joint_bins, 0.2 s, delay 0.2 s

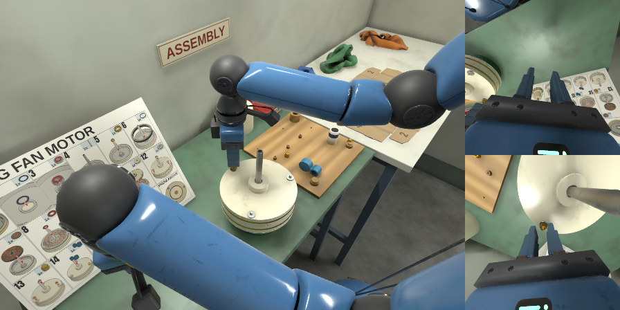R joints -30 28 71 0 -99 -15, 534 47 142, 0 -1 -100, -71 71 -1, 21. L joints 23 3 112 7 -111 -50, 440 340 176, 13 -7 -99, 50 87 0, 34. Torso joints 788. Base. Camera 198 372 618, 51 -49 -71, -72 -70 -3

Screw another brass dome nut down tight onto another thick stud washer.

141 118 146 126 118 89 69 128 128 128 128 128 128 92 128 128 128 128
